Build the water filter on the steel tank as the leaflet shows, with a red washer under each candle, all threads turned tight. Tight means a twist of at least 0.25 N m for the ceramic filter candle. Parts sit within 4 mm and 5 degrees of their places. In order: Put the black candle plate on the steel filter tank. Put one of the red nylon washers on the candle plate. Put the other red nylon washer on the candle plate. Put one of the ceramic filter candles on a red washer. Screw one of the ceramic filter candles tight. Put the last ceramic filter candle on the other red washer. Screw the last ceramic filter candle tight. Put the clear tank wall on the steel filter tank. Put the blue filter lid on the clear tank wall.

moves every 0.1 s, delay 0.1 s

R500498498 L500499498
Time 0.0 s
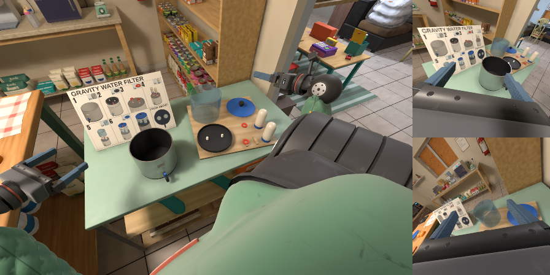C551 R556588403441524577579534551110e574678290 L400607319534529589593507463110e446681211

B497498500
B488494500
B476488500
B465482500
B456478500
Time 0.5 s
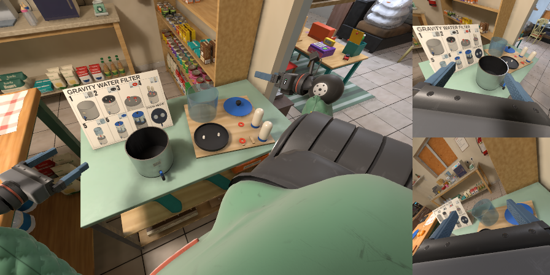C551 R558588402441524577579534550110e574678290 L401607319534529589593506463110e446681211

B449475500
B447473500
B446473500
B449475500
B453477500
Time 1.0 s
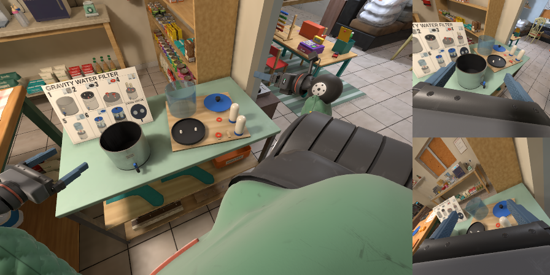C551 R556589403441524577579534551110e570678291 L399607319534530589593507463110e442681213

B462481500
L499499499 B473486500
B485492500
hold
hold
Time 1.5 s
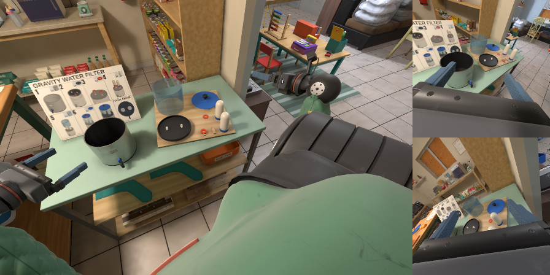C550 R554588403440524577579534551110e571678291 L398607320534529589593507463110e443681212

hold
hold
hold
hold
hold
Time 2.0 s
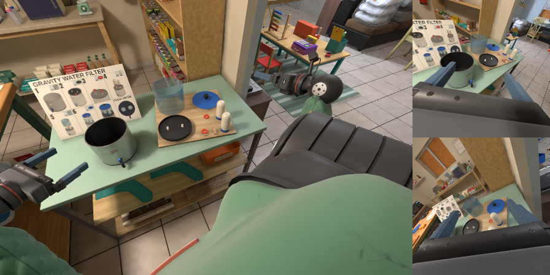C551 R556588402441524577579534551110e574678290 L400607319534529589593507463110e446681212

hold
L499499499
hold
R498497500500499500500
R493497501500498501500
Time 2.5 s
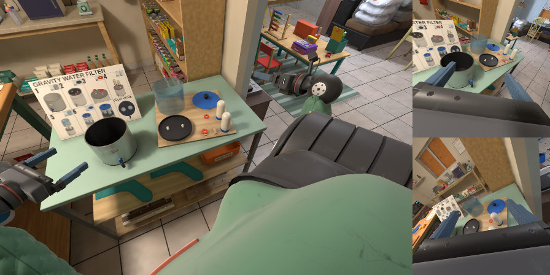C551 R556588403440524577579534551110e574678290 L400607320534529589593507463110e446681212

R488496503499498501500
R483495504499497501500
R479493505499496501500
R476492506498496502500 L500499498
R472491507498495502500
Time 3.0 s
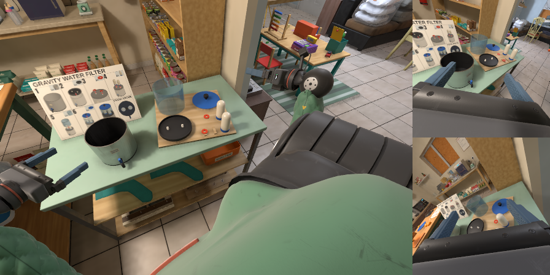C551 R547586406436524573575537554110e574677295 L400607320534529589593507463110e446681212

R468491506498494501500
R463490506497494501500
R461490506497494501500e499494527
R457488505497493501500e500492530
R454488504496492501500e499491532
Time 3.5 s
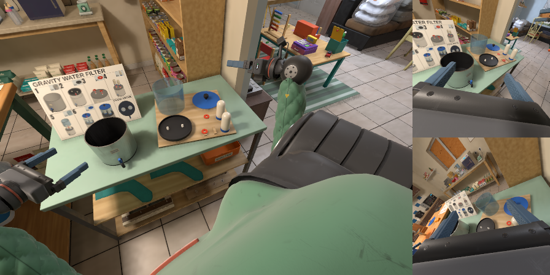C551 R527582410428526564568542560110e572675308 L400607319534529589593507463110e446681211

R451488502496492500500e498489534
R450489500496492499500e497488535
R449490497495492498500e497487536
R448490495495492497500e498484537
R447491493495492496500e498482538
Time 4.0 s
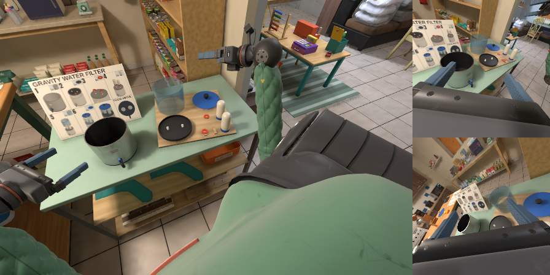C551 R500577411420533550560546566110e572669326 L400607319534529589593507463110e446681211

R447494491494493496500e498481537
R447496488494494495500e498480538
R449499486495494493500e499478538
R451503485495495492500e500475538
R454506485495496491500e500474536
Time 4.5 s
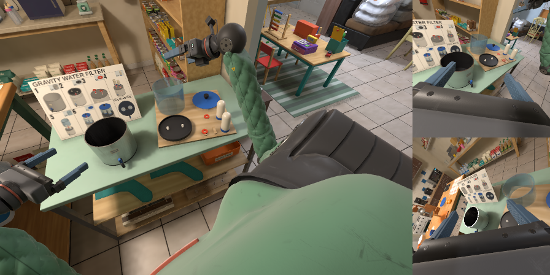C551 R471576406419546536557547567110e571658347 L400607319534529589593507463110e446681211

R457510483495497490500e501472535
R462514483495499490500e503471533
R465518484496500489500e503470533
R470520485496500488500e503469532
R473521485497501489500e503467530
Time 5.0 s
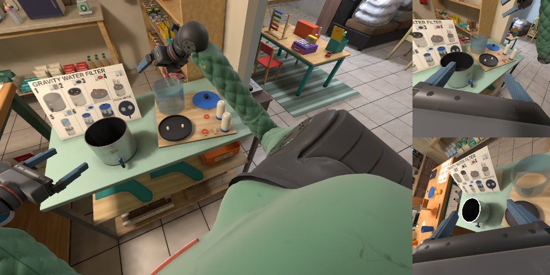C551 R450585398429564530564541565110e572643366 L400607319534529589593507463110e447681211

R476521487498502490500e502467528
R478520488498501490500e500466528
R480518489498501492500e499466526
R483517491499502493500e500467524
R486517494499502493500e500468522
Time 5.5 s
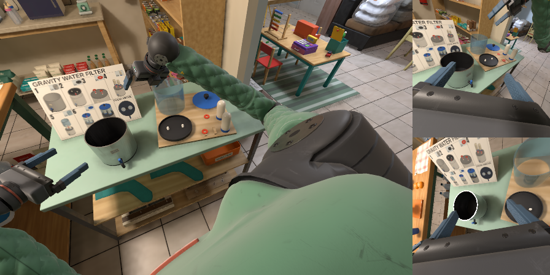C551 R437597392443577529573531561110e573624381 L400607319534529589593507463110e447681210

R490517496499502494500e500469519
R493518497499503494500e502470517
R497519500499504494500e503470516
R501519503499504494500e505470514
R504520504500505494500e506472512
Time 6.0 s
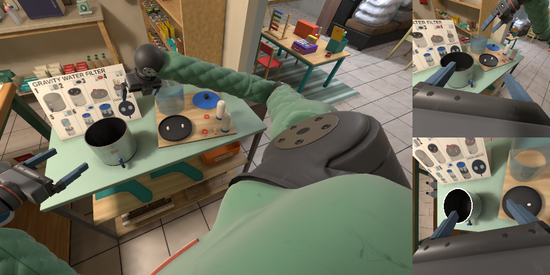C551 R433608392455584531580522556110e574607392 L400607319534529589593507463110e447681210

R507520507500505494500e506471511
R510520508500505494500e507475509
R513520509500506495500e507476507
R514519510500507495500e508477506
R516517511500507495500e507479505
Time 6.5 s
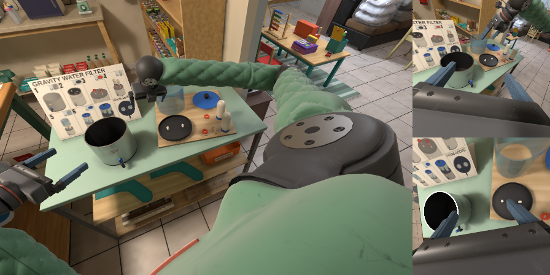C551 R438620397468588535587513547110e578591397 L400607319534529589593507463110e447681210

R517516511500506496500e507481503
R518516511500506496500e508483502
R517514510500506496500e506482503
R517513510500506496500e506486502
R517511510500506497500e506488501
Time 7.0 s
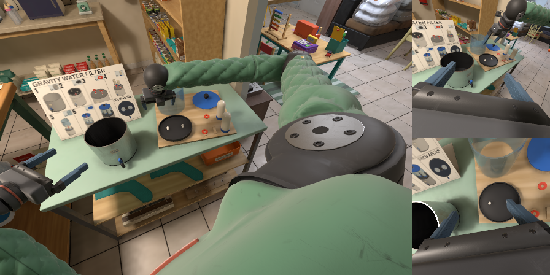C551 R447630403479590539593506536110e583580399 L400607318534529589593507463110e447681210

R516510508500505497500e506488501
R515508508501505498500e505491500
R514507506501504498500e504492500
R512506505500503498500e503494500
R510505505500503499500e502495500
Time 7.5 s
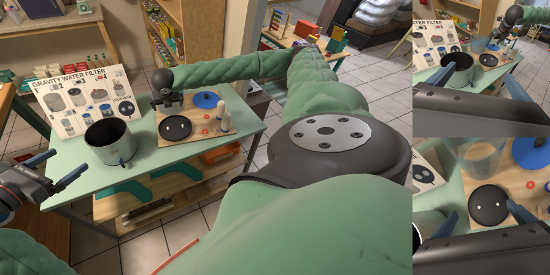C551 R456636408487590541596501527110e587574399 L400607318534529589593507463110e447681210

R508503503500503499500e501498500
R505502501e499500500
R503500500500501499500e499499501
hold
hold
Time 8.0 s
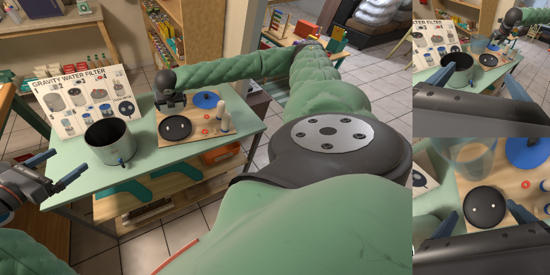C551 R459638410490591541597500524110e588571399 L400607318534529589593507463110e447681210

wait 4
R500498498
R500497497
hold
hold
hold
R501504495
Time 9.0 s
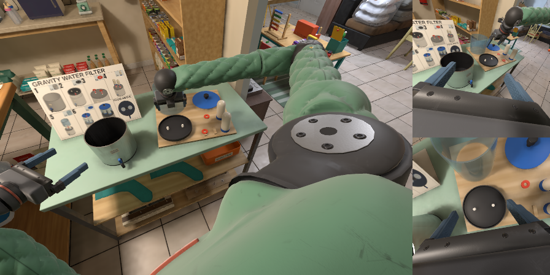C551 R459637410490591541597500524110e588571399 L400607318534529589593507463110e447681210

R502512492
R502522491
R502530492
R501532494
R500530496
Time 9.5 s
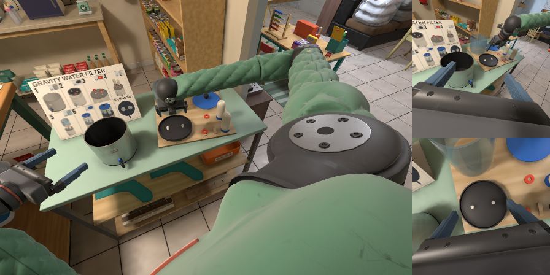C551 R460647407490591541597500524110e588575398 L400607318534529589593507463110e446681210

R500524498
R501517498e496506500
R500508498e496502501
R500503498
R500500499
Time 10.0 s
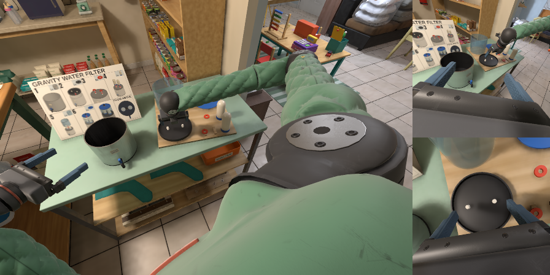C551 R460659406490591541597500524110e586579398 L400607318534529589593507463110e447681210

hold
R500499499
hold
hold
hold
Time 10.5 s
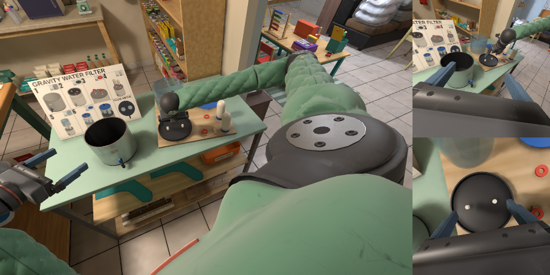C551 R460660407490591541597500524110e586579398 L400607318534529589593507463110e447681210

R499506500
R497515502
R497521504
R497521505
R498516504501500501500
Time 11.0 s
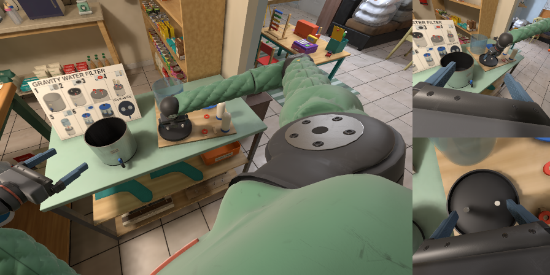C551 R459667408490591541597500524110e585582398 L400607319534529589593507463110e447681210

R499511501
R500505500
hold
R500498499
R500499499500500500460
R500499499500500500460
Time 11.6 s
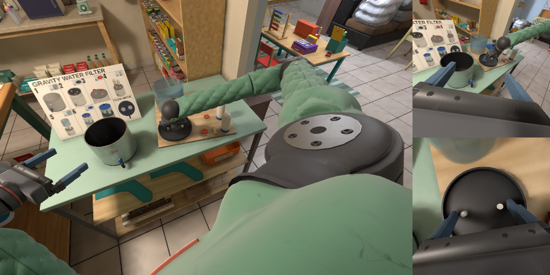C551 R458672410490590541597500524110e584585397 L400607318534529589593507463110e447681210

R500498499500500500460
R500498499500499500460
R500498499500500500490
R500498498500500500490
R500498498500500500490
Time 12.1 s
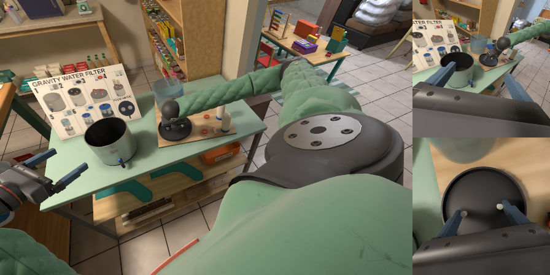C551 R458672410489591541597500524091e584585397 L400607318534529589593507463110e447681210

hold
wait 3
R500489499
R500479499e500490503
R499466499
R498456497
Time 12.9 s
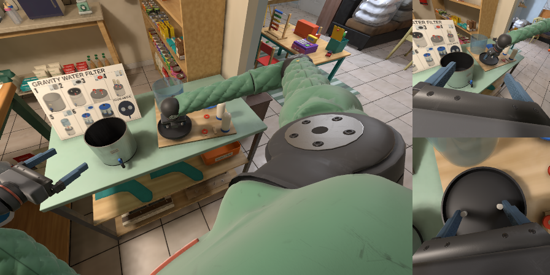C551 R458667410490591541597500524091e584583397 L400607318534529589593507463110e447681210

R495449496500499500500
R490446494501497500500
R483448491501495500500e488487507
R475453488500494500500
R466461484500492500500
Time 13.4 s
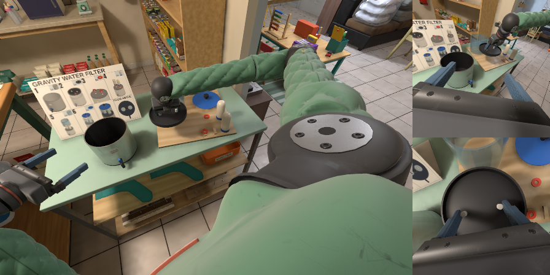C551 R452640407487590541596500529091e584575400 L400607318534529589593507463110e446681210

R459470481500490500500
R454479478500489500500
R452485477500489500500e454505509
R456491478501489500500e457504507
R462493481501491500500
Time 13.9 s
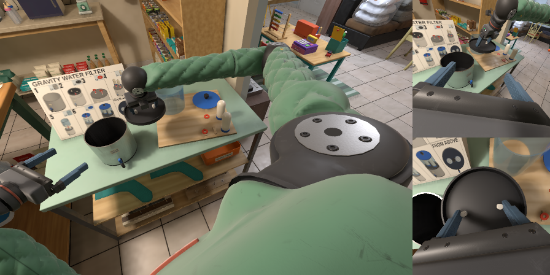C551 R429629396480591537588500547091e564575405 L400607318534529589593506463110e447681210

R473500485500493500500
R485505491
R495505495500499501500
R499502498
hold
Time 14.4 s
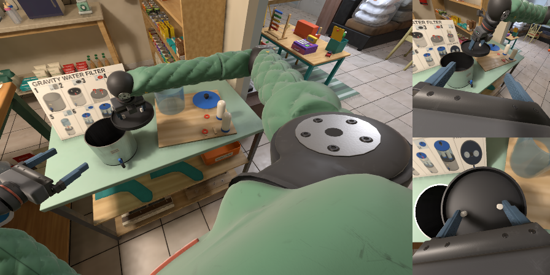C551 R419631391477591536584500554091e553578406 L401607318534529589593507463110e447681210

hold
hold
R500498498
hold
hold
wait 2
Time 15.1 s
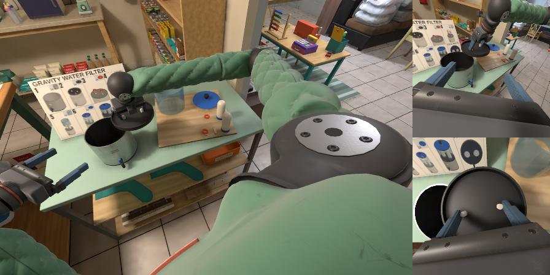C551 R419631391477591535584500554091e553578405 L401607318534529589593507463110e447681210

R492498493
R483499489499499499500
R475499485
R471500483499500499500
R469500481498500499500e461506498
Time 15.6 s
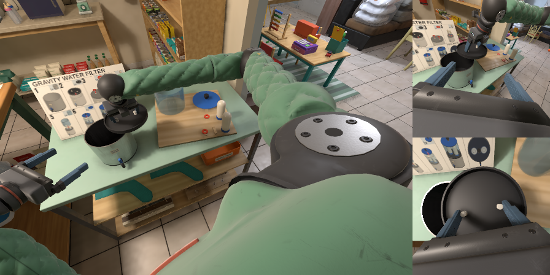C551 R411632387478591534584500555091e545580405 L401607318534529589593507463110e447681210

R468500481498500499500e462504498
R470499482499500499500
R471499482499500499500
R476498485499500499500
R481499487499500500500
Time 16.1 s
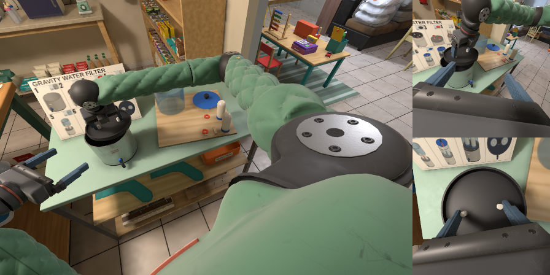C551 R395633378480593531584500555091e525583404 L401607318534529589593507463110e448681210

R490502493
R498505497
R501506499
R500505499
R499502499
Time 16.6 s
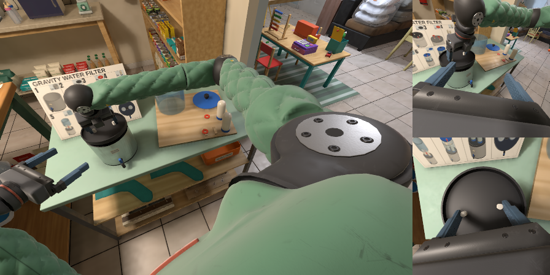C551 R391637376480593530584500555091e520585402 L401607318534529589593507463110e448681210

R498500500
R498499501
R499499500
R500500499502500501500
R501502498503500502500
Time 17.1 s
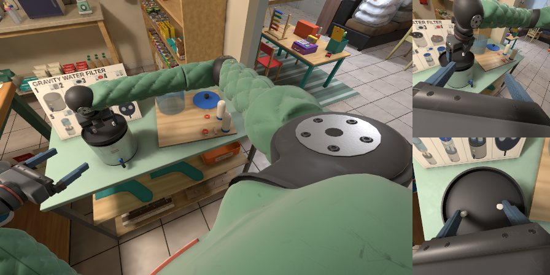C551 R390638377480593531584500555091e520586402 L401607318534529589593507463110e448681210

R501503497504500502500
R502502497504500502500
R501501497
hold
hold
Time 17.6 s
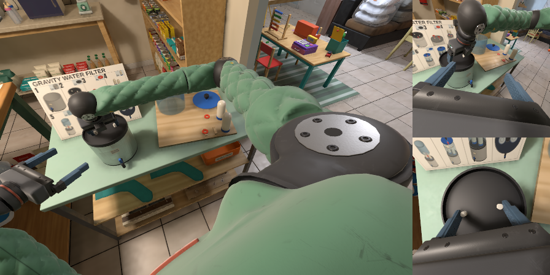C551 R390640376477591535584500554091e521588402 L401607319534529589593507463110e448681210

R500500498500500500519
hold
hold
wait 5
R501495499
R501486499
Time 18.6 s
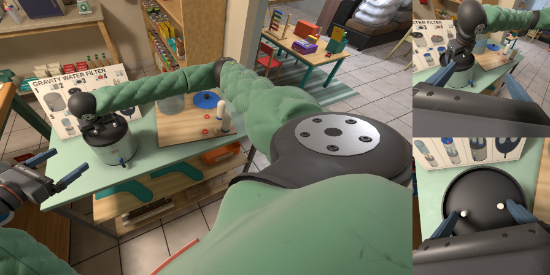C551 R390640376477591535584500555110e520588402 L401607319534529589593507463110e448681210

R505476500500500500497e501488504
R513468502500501500500
R526470504500502500494
R540481507500503500500
R548493510501503500493
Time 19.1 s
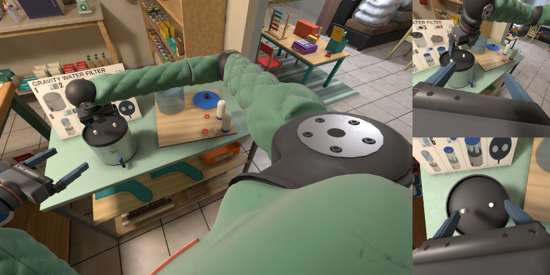C551 R397628377477591536585500553101e526581405 L401607319534529589593507463110e448681210

R551502511501503500500
R550509510500504500493e548497500
R549512510500504500500e548496498
R549513510500504499494e549497496
R548513509500503499500e548497494
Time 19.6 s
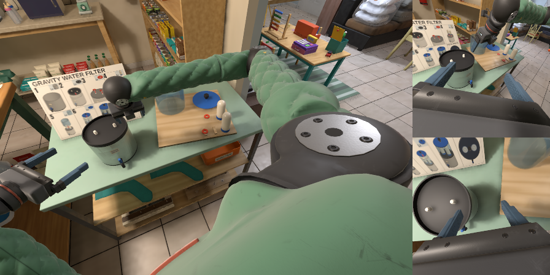C551 R423630384479590538588501548087e553579405 L401607318534529589593507463110e447681210

R549513510501503500493e550495492
R550513510501504500500e549494490
R549513510500504500494e548492488
R548513509500503500500e547489487
R549513510501503500493
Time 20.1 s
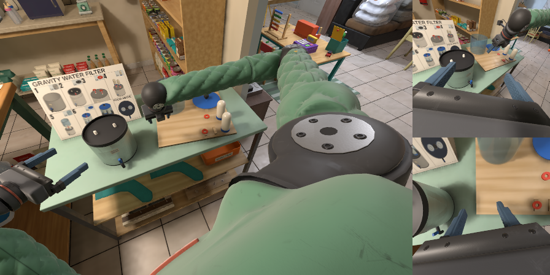C551 R450638390482590539591500542068e581575401 L400607318534529589593507463110e447681210

R550514510501504500500
R549514510500504500494
R547514509500503500500
R548516510500503500494
R548518510500503500500
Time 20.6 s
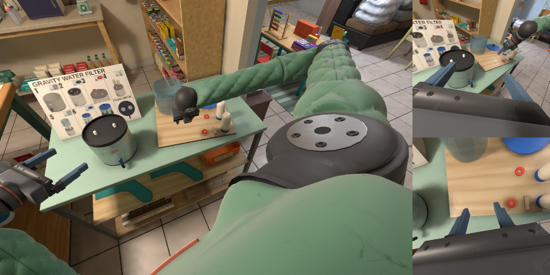C551 R476647396484590541593500536055e606567391 L400607319534529589593507463110e446681210

R543519508501503500495
R536521507501503500500
R527522505
R514519502500501499500
R504513499
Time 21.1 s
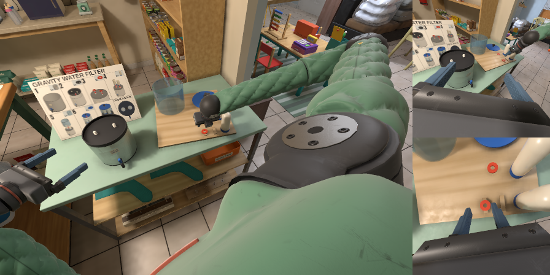C551 R498659402486589543595500531044e621560382 L400607319534529589593507463110e446681210

R500507499
hold
R500500498
hold
hold
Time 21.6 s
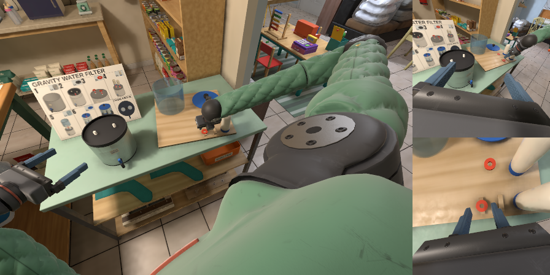C551 R499663402486589543595500531044e620561383 L400607319534529589593507463110e446681210

hold
R499506501
R498513503
R498518504500501501500
R498518504
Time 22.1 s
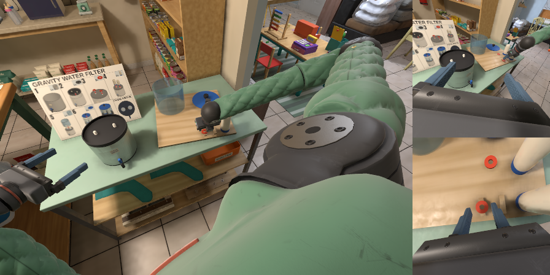C551 R498667403486590542595500531044e619563383 L400607319534529589593507463110e446681210

R498515503
R499509502e492503505
R499504501e494501504
hold
R500499498
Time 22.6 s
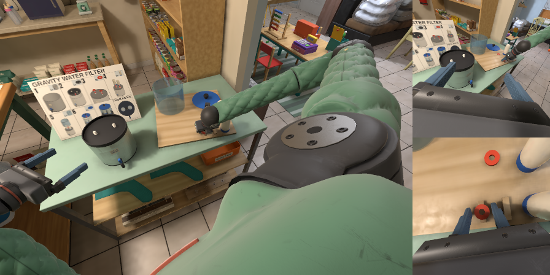C551 R497674405486589543595501530044e616566385 L400607319534529589593507463110e446681210

hold
R500499499500500500460
R500499499500500500460
R500498499500500500460
R500498499500500500464
hold
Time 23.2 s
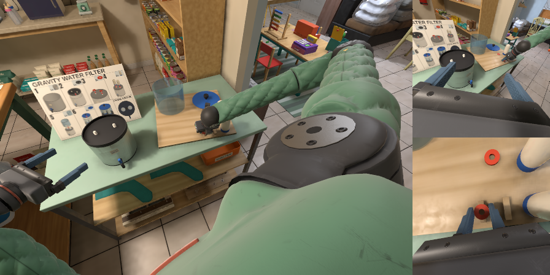C551 R497674405486589542595501530033e616566385 L400607319534529589593507463110e446681210

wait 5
R500489498
R500479498
R497467498501499500500
R493459497
R483455494500497500500
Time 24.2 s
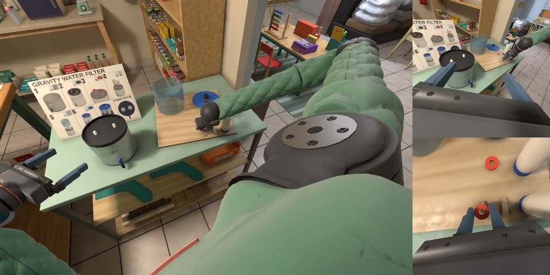C551 R497667405486589543595501531033e618563384 L400607318534529589593507463110e446681210

R473457492500495500500
R463463489500494499500
R456469487500492500500
R453475486500491500500e467513519
R452480486500492500500e461512521
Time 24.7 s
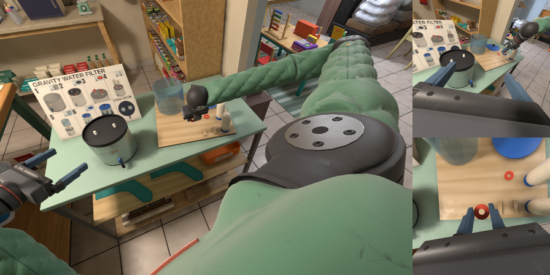C551 R481646400482589541592500540033e611564388 L400607319534529589593507463110e446681210

R450484485500492500500
R450486484500491500500
R448486483500490500500
R449487484501491501500
R450488485501491501500
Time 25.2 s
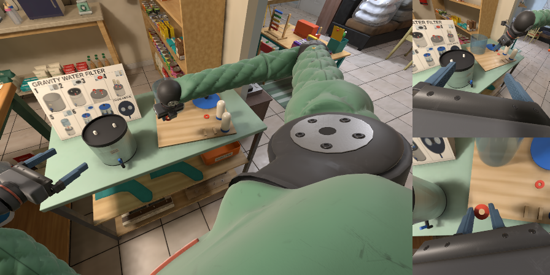C551 R453637392476590537584500555033e588572399 L400607319534529589593507463110e446681210

R449487484500491500500e450509513
R449487484500491500500e448507511
R449487484500491500500e449506509
R449488484500491500500e449506507
R450487485501491501500e449505504
